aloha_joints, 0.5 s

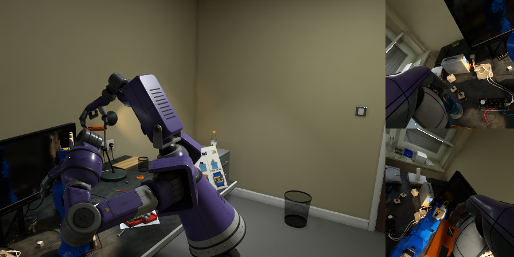R joints 153 52 -74 107 100 -98 45, 422 -167 583, 3 1 -100, 97 26 3, 69, tips 15 4 124, 23 88 125, 7 88 126, -10 43 55. L joints 105 49 -42 131 72 -114 65, 430 172 422, 0 0 -100, -100 0 0, 96, tips 15 12 123, 21 -106 124, 4 -106 125, -13 -107 122. Torso joints 440. Base. Camera -35 1190 908, 2 -97 -23, -100 -2 1
[1.830, 0.864, -0.741, 2.278, 1.258, -1.988, 1.131, 1.00, 0.015, 0.012, 0.123, 0.021, -0.106, 0.124, 0.004, -0.106, 0.125, -0.013, -0.107, 0.122, 2.672, 0.912, -1.295, 1.871, 1.753, -1.705, 0.782, 0.72, 0.015, 0.004, 0.124, 0.023, 0.088, 0.125, 0.007, 0.088, 0.126, -0.010, 0.043, 0.055, 0.440, 0.000, 0.000, 0.000]

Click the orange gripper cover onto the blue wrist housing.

[1.830, 0.864, -0.742, 2.277, 1.258, -1.987, 1.130, 1.00, 0.015, 0.012, 0.123, 0.021, -0.106, 0.124, 0.004, -0.106, 0.125, -0.013, -0.107, 0.122, 2.605, 0.790, -1.326, 1.726, 1.666, -1.651, 0.709, 0.57, 0.016, 0.020, 0.124, 0.022, 0.081, 0.125, 0.007, 0.080, 0.125, -0.010, 0.043, 0.055, 0.440, 0.000, 0.000, 0.000]
